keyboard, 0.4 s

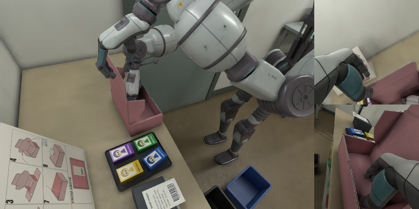R -71 650 579, 0 100 -1, -19 0 -98, 56, tips 21 20 153, 30 96 154, 5 96 154. L -97 351 456, -3 100 -2, 88 3 48, 31, tips 22 -33 153, 30 -84 154, 6 -84 154. Base. Camera 1474, 5 75 66, 100 -7 0

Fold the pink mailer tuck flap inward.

R> x1 L> a3 f28 w2 l1 x7 thumb 0 -7 -1 index 0 3 0 middle 0 2 0
